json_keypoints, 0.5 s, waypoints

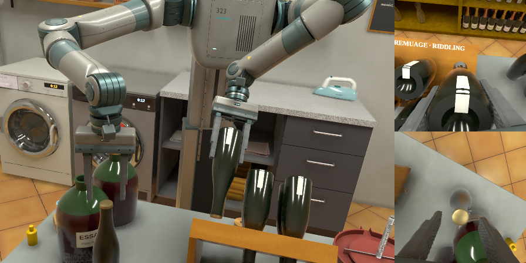R 654 -408 271, 0 0 -100, 0 -100 0, 65. L 551 -93 323, 60 -21 -77, -16 -98 14, 69. Base. Camera 1408 -347 744, -91 18 -37, 15 98 9
{"right": {"points": [653.7, -408.4, 390.9, 653.8, -365.8, 271.0, 653.6, -450.4, 270.8]}, "left": {"points": [478.9, -67.8, 416.0, 543.7, -136.7, 329.8, 558.1, -50.0, 317.1]}, "base": [0.0, 0.0, 0.000]}

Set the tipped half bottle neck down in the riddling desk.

{"right": {"points": [652.5, -408.0, 374.6, 652.6, -365.4, 254.7, 652.4, -450.0, 254.5]}, "left": {"points": [485.0, -69.3, 410.1, 551.6, -133.7, 324.3, 564.5, -56.8, 312.7]}, "base": [0.1, 0.0, 0.000]}
